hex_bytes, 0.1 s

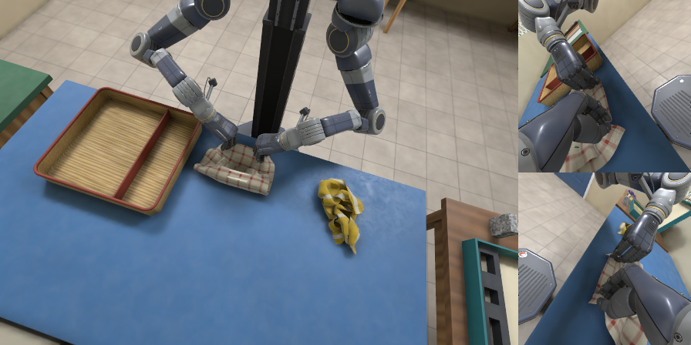R -47 773 509, 0 100 0, 93 0 -37, 0, tips 16 40 124, 21 54 126, 4 52 126, -13 47 121, -27 49 110. L 94 773 462, 0 100 0, 96 0 -27, 0, tips 15 -45 123, 21 -60 125, 3 -57 126, -12 -53 121, -28 -55 109. Base. Camera 817, 8 89 44, 100 -9 0

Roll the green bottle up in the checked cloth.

7C58067C07FC82B800FFF8008008008008008008008008008008008008008008007C17F37C0800800800FFF800800800800800800800800800800800800800800800800800800
